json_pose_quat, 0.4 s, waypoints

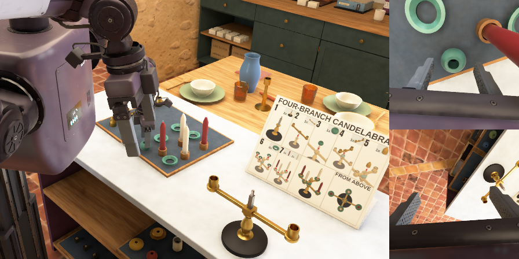R 297 -115 495, 20 0 -98, 0 100 0, 110. L 152 511 56, 0 0 -100, 41 -91 0, 63. Base. Camera 446 -691 866, -8 85 -52, 99 13 6
{"right": {"position": [0.297, -0.115, 0.495], "rotation": [0.098, 0.000, 0.995, -0.001], "gripper": 0.110}, "left": {"position": [0.152, 0.511, 0.056], "rotation": [0.002, 0.978, 0.209, 0.000], "gripper": 0.063}, "base": [0.000, 0.000, 0.000]}

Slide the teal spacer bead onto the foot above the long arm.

{"right": {"position": [0.298, -0.114, 0.495]}, "left": {"position": [0.152, 0.511, 0.029]}}
